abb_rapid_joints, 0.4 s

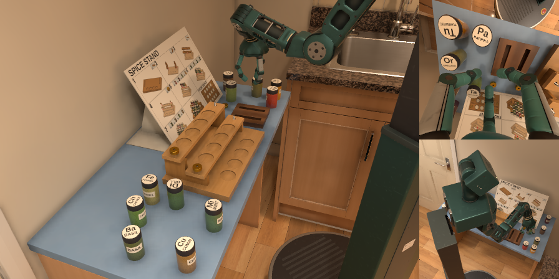R joints -26 19 87 -42 -104 -99, 474 109 121, 0 -1 -100, -40 92 -1, 34, tips 0 -25 152, 22 13 153, -22 13 152. Torso joints 829. Base. Camera -497 797 680, 73 -38 -57, -48 -88 -3
MoveAbsJ [-25.6,18.9,87.4,-41.8,-103.6,-99.1], vmax, fine, tool0;
g_MoveTo 33.9;
Set_thumb [0.0,-25.2,152.5];
Set_index [21.8,12.6,152.7];
Set_middle [-21.9,12.7,152.2];
Set_torso [829.2];
Set_base [0.0,0.0,0.0];

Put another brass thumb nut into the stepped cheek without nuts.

MoveAbsJ [-37.9,22.1,80.0,-40.7,-99.3,-97.8], vmax, fine, tool0;
g_MoveTo 33.7;
Set_thumb [0.0,-25.3,152.5];
Set_index [21.7,12.9,152.7];
Set_middle [-21.8,12.4,153.0];
